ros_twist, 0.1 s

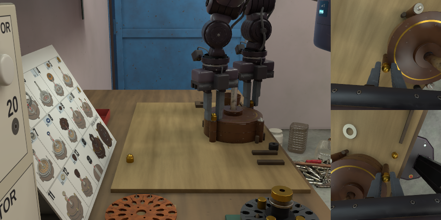R 306 -64 923, 0 0 -100, -93 -37 0, 17. L 431 58 924, 0 0 -100, -93 -36 0, 21. Base. Camera 552 954 1214, 0 -96 -29, -100 0 0

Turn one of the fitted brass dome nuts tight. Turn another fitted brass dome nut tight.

right_twist: {linear: {x: 0.001, y: 0.006, z: -0.009}, angular: {x: -0.01, y: 0.01, z: -0.24}}
right_gripper: {position: 0.032}
left_twist: {linear: {x: 0.001, y: 0.008, z: 0.001}, angular: {x: -0.01, y: 0.00, z: -0.20}}
left_gripper: {position: 0.032}
cmd_vel: {linear: {x: 0.000, y: 0.000}, angular: {z: 0.00}}
